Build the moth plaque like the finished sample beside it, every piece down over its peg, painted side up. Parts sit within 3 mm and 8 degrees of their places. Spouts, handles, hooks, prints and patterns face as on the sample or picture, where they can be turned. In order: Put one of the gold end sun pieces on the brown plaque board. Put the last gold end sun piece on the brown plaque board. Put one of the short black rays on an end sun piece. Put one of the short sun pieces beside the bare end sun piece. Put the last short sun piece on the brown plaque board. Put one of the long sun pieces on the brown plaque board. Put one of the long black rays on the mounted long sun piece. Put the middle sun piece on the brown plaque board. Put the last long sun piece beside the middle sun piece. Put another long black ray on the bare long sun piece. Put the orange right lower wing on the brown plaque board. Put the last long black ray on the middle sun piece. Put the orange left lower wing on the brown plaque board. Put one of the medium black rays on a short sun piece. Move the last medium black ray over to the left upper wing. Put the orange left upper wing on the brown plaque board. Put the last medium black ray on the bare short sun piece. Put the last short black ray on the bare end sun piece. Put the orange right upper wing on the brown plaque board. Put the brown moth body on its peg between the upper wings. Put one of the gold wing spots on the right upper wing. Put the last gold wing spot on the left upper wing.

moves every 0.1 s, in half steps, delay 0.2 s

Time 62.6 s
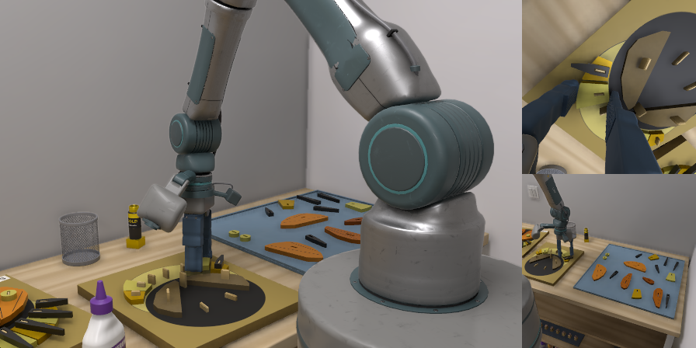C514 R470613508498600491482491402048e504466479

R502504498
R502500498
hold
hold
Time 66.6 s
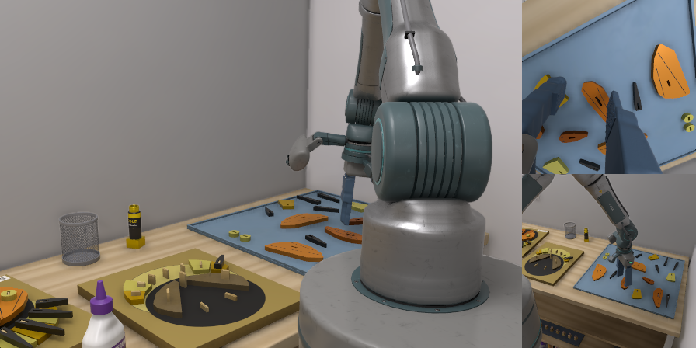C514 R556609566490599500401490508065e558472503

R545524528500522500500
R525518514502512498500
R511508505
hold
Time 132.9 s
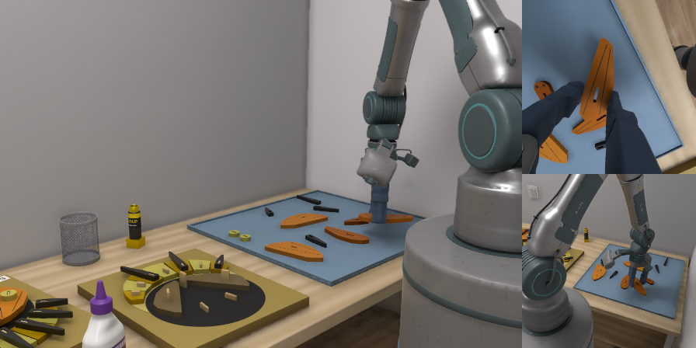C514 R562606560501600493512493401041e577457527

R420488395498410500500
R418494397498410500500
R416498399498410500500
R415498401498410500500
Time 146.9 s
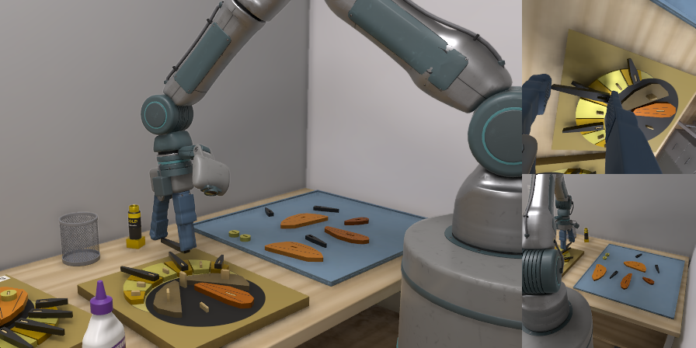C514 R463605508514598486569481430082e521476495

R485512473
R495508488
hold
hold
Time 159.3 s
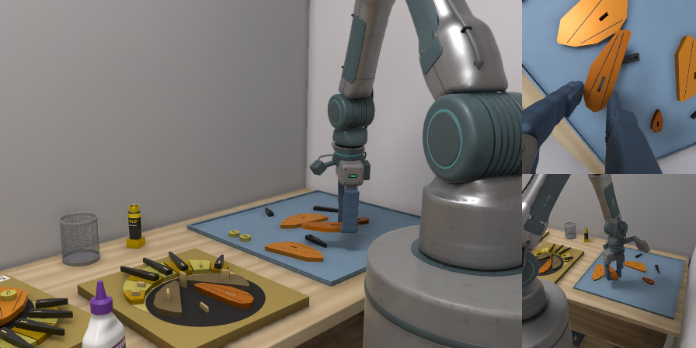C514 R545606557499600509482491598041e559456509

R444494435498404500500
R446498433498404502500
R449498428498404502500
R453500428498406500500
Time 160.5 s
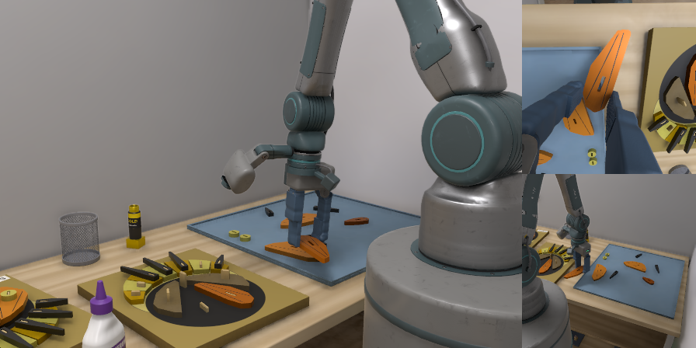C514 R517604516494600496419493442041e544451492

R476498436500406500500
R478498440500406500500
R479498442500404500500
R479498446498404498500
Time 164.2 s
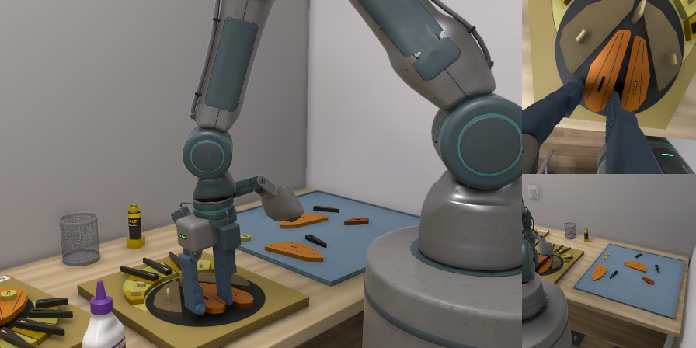C514 R486612472507600505577491563041e516459462

R502502500
R502502500
R502502500
R504504500
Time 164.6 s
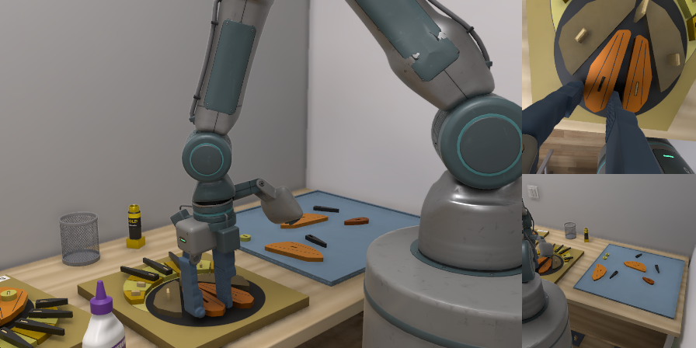C514 R486613471507600505577491563041e515460463

R504504500
R504504500
hold
hold
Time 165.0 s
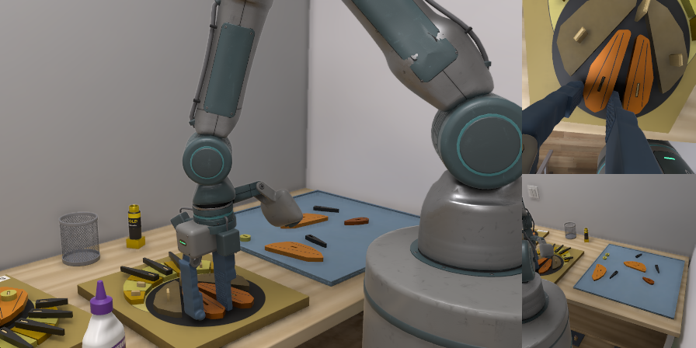C514 R486614471507600505577491563041e514460463

hold
R504498500500500500510
R504498500500500500504
hold
hold
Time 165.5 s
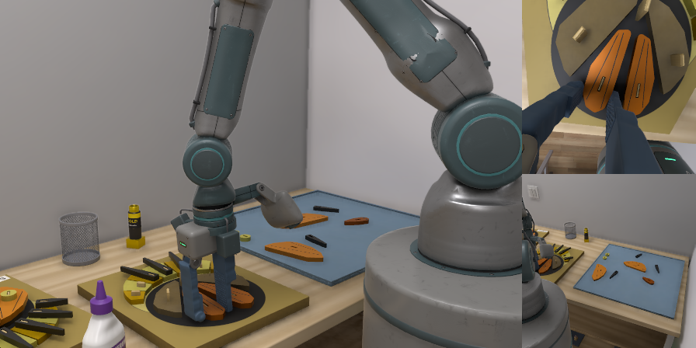C514 R487614472507600505577491563048e514460463

hold
hold
hold
hold
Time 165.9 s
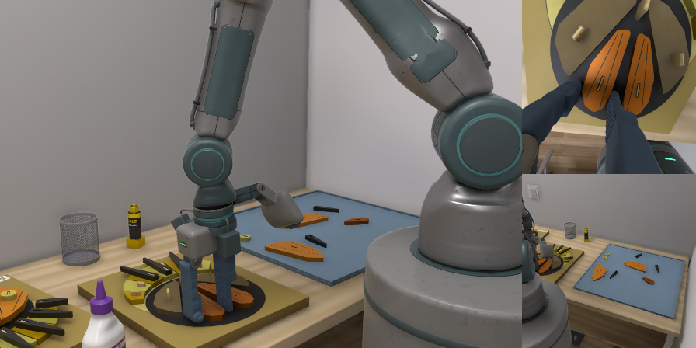C514 R487614472507600505577491563045e514461463

R502492500
R502486500
R506478503500504500500
R511472511500508500500
R523466530500518500500
R539466551500528500508
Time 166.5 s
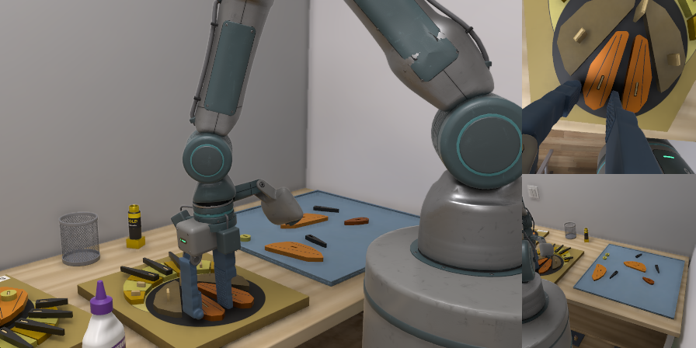C514 R487612472507600505578491562045e517458463

R558472579500544500500
R570480600500558500514
R577488611502566498500
R577494615502568498506
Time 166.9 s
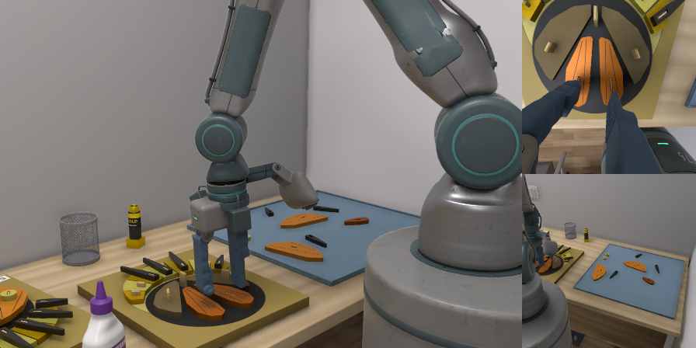C514 R497606486508600503592491538059e526454472

R579498613502568498500
R579498613502568498506
R577498613502568498500
R573498614502568496500
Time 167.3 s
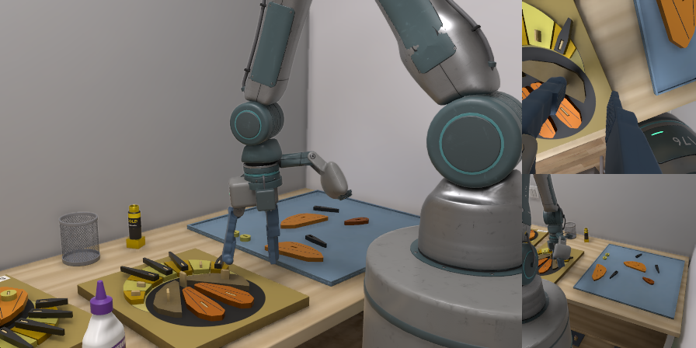C514 R510605506509600499600491497069e535453487

R571504614502568498500
R569512614502568498500
R567522612500566498500
R560528609500564498500
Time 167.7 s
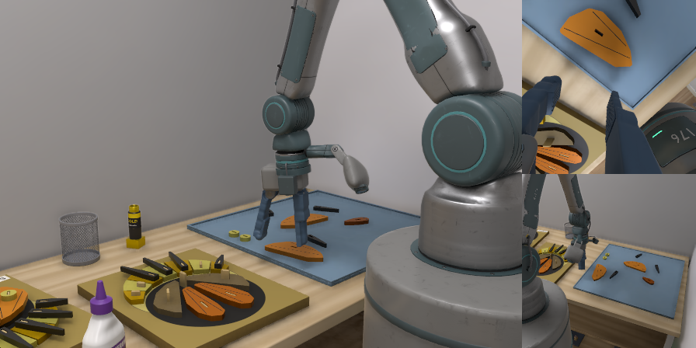C514 R524606528509599494587490452071e544456502

R551530594502554498500
R539528573502542498500
R524522544502526498500
R512516521502514498500
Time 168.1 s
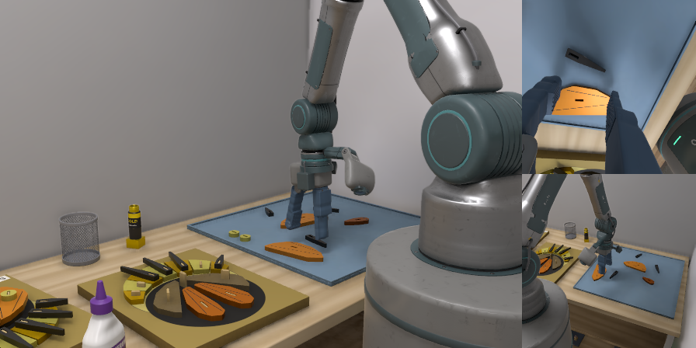C514 R535612549506599490561488422071e550464516

hold
R500502500502502500500
hold
hold
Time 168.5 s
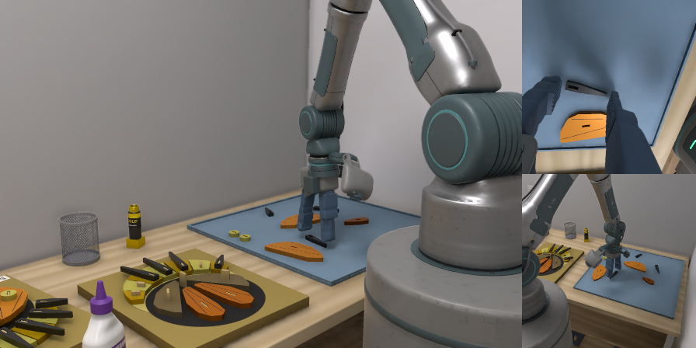C514 R537614553506599490553488416071e551466519

hold
hold
hold
R498498496
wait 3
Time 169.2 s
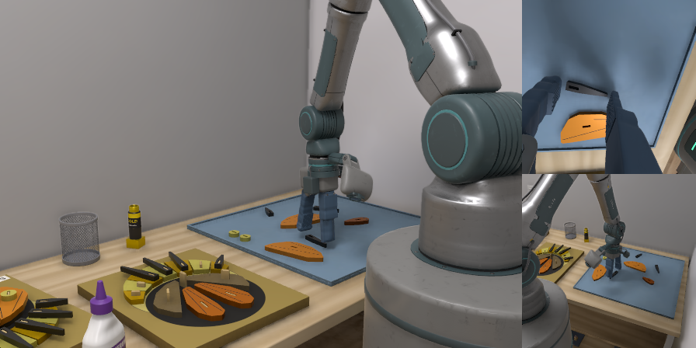C514 R537615553506599490553488416071e550466519

R502498500
R504500500
R504504502498500500500
R504510500
R502516500
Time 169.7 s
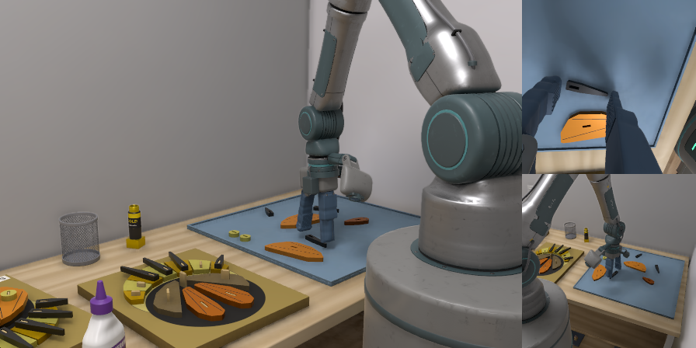C514 R537615553506599490553488416071e551467519

R500514498
R500510498
hold
R502500498502500500489
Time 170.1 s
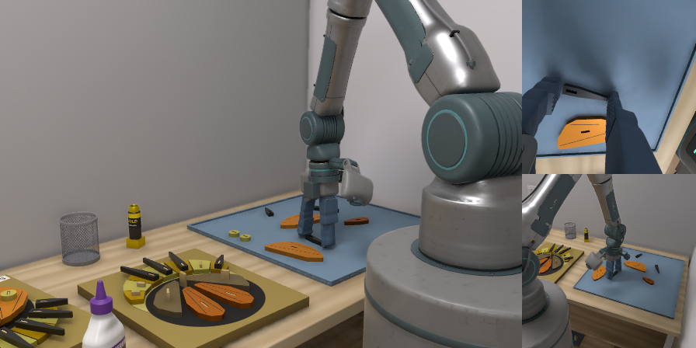C514 R537618553506599489553488416071e550469521

hold
hold
R500496498
hold
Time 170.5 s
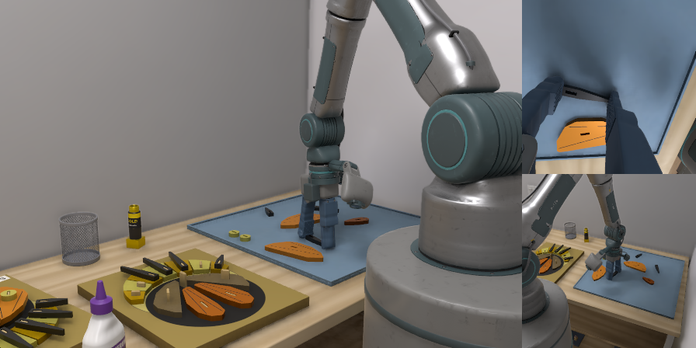C514 R538619553506599490553488416067e550469521

R500498498500500500492
R500498498
hold
hold
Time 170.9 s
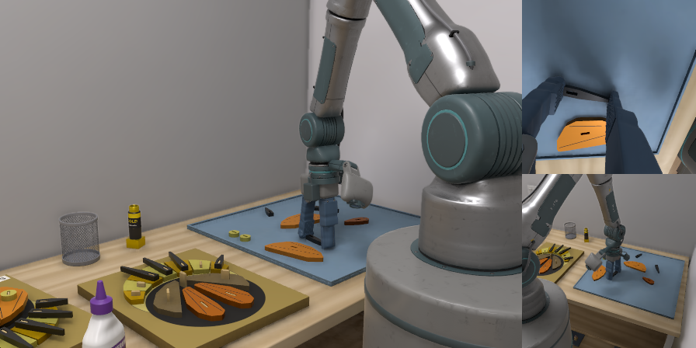C514 R537618553506599490553488416067e550469521

R497492494500502500500
R489486491500506500500
R472476477500518500500
R450470462500530500500
R427462447500544502500
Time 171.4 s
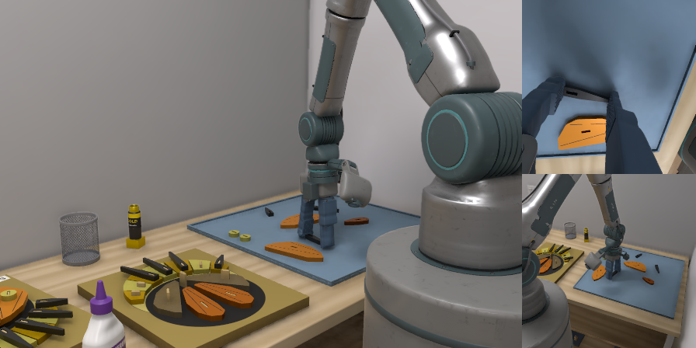C514 R535616552506599490548488413067e549467519

R410458436498554502500
R399458431498562502500
R395462429498566502500
R393470430500566502500
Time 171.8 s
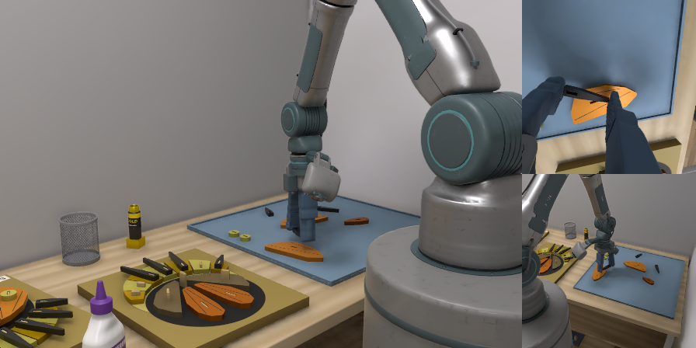C514 R518609540502599489515488402067e542461509

R393478432498566502500
R394488436498566504500
R396494437498566504500
R398498439500564504500
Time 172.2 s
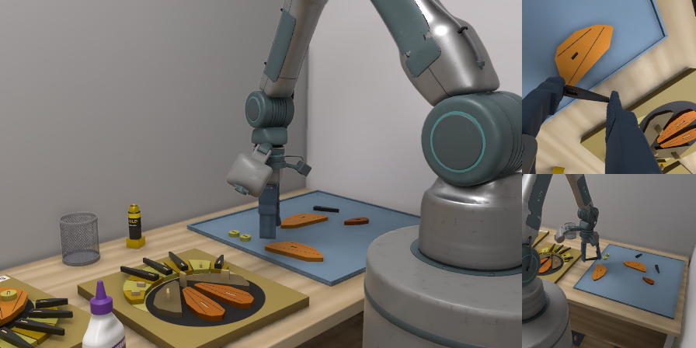C514 R500605529498599489475489404067e534459498

R398498439500564502500
R398498441498566502500
R400498443498566502500
R402498445500566502500
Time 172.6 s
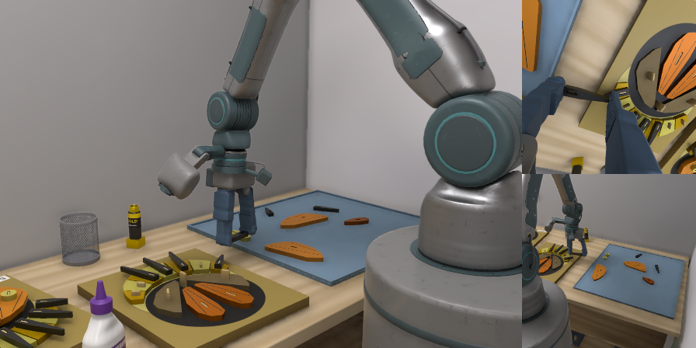C514 R479605517494599492436490424067e525461490

R405496447500566502500
R407496446500566502500
R411498448500566502500
R413502448500564502500
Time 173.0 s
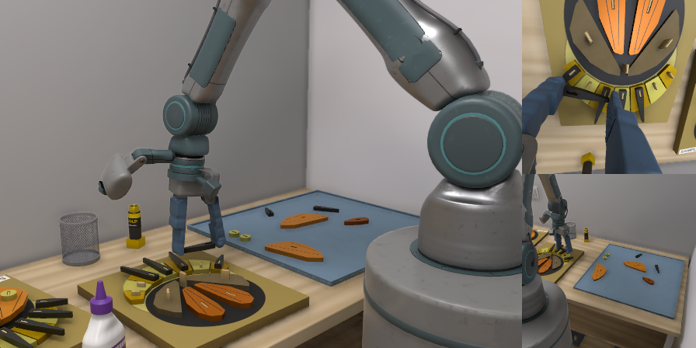C514 R457604505491600496406490466067e516464483

R419508449500560502500
R432514456500552502500
R449518467500542502500
R470516481500526502500
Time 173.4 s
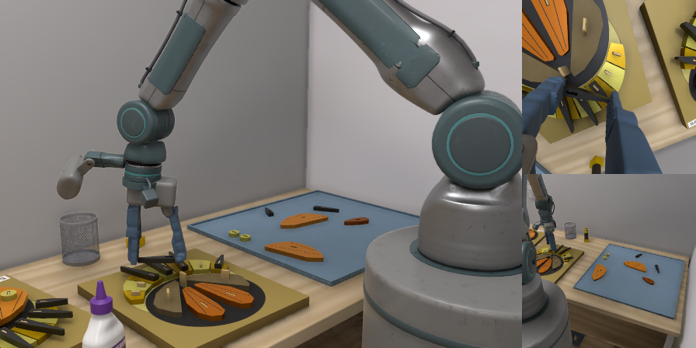C514 R442606496491600500400491502067e507470476

R487512489498514502500
hold
hold
R502496500
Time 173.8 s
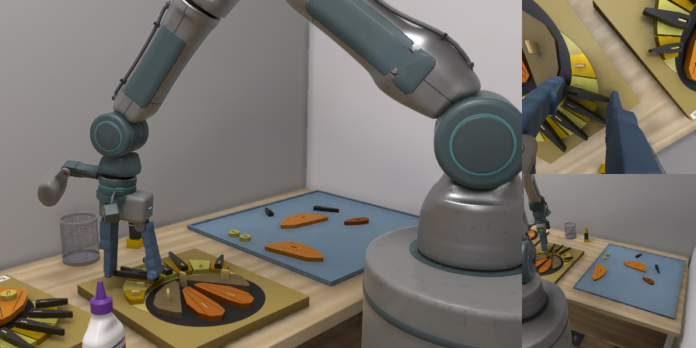C514 R436610493490599502402490519067e504474474

hold
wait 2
R504498500
R506496499
hold
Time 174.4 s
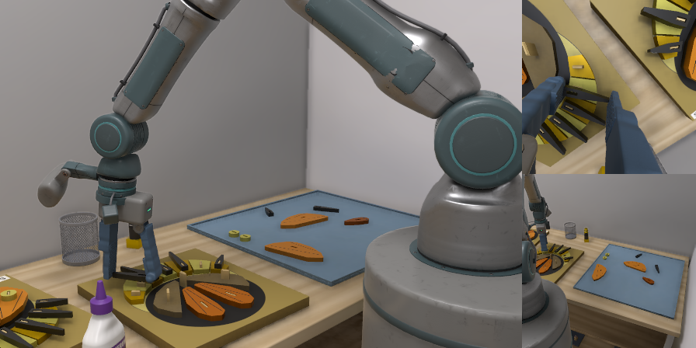C514 R436610493490599502402490519067e504474474

R504496500
hold
hold
R500498500502500500500
R496498500502500502500
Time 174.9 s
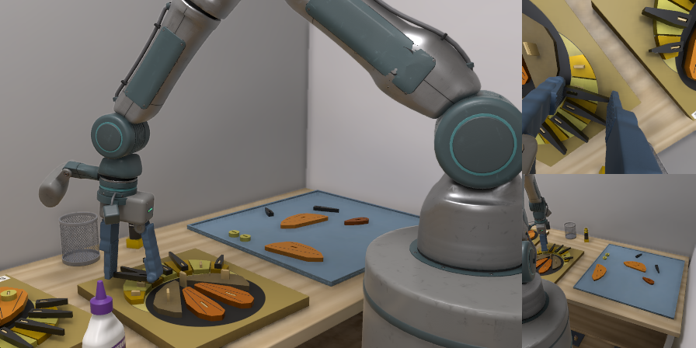C514 R436610493490599502402490519067e504473474

R496500498
R498500498
R502502498
hold
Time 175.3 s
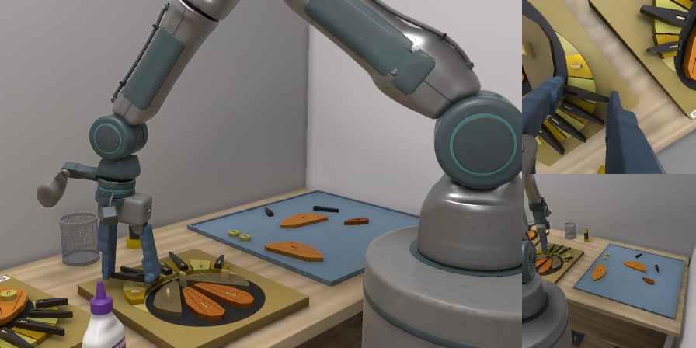C514 R435610493489599503402489519067e503474474

R504500500
R502500500
R502502500
R502504500
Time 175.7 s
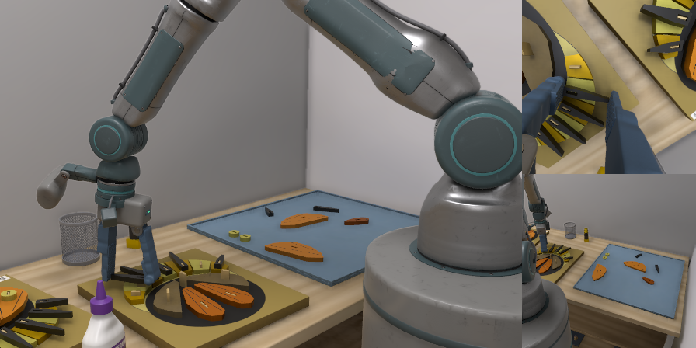C514 R435611493489599503402489519067e503474474

R504506500
R504506500
hold
R502500500
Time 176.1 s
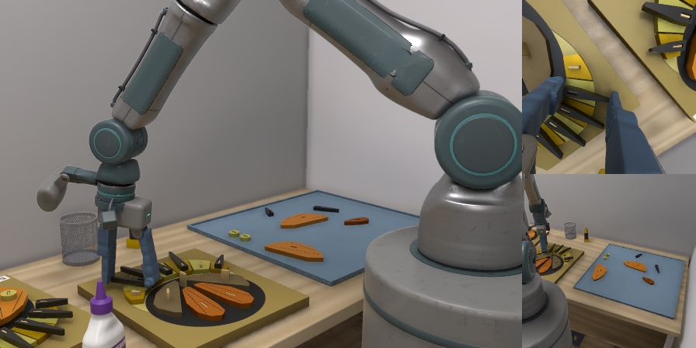C514 R435612493489599502403489519067e502475474

hold
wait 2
R502496500502500502510
R502496500502500502503
R504496500500500500500
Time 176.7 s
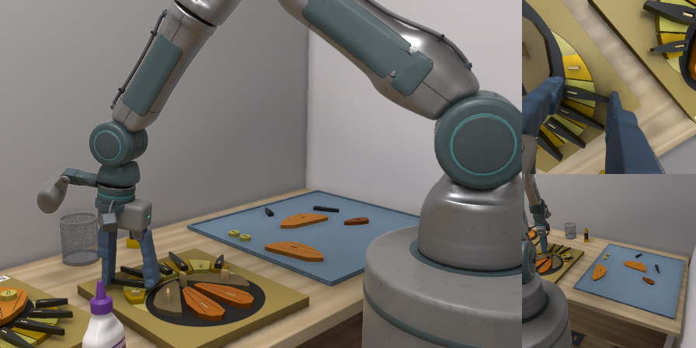C514 R435613493489599503403489519069e502475474

hold
hold
hold
hold
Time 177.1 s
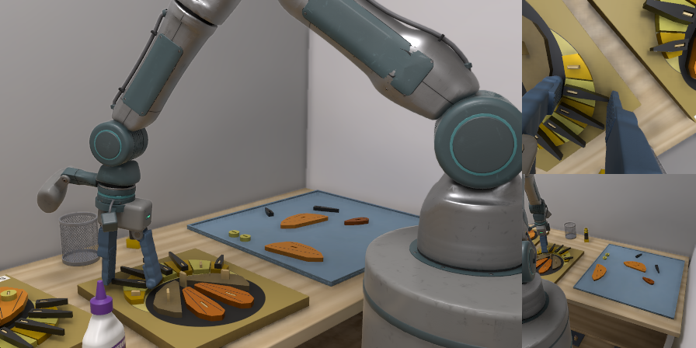C514 R435612493489599503403489519070e502475474

hold
R502496500
R502490500
R502482500
R502474500
R509470507
R518468518
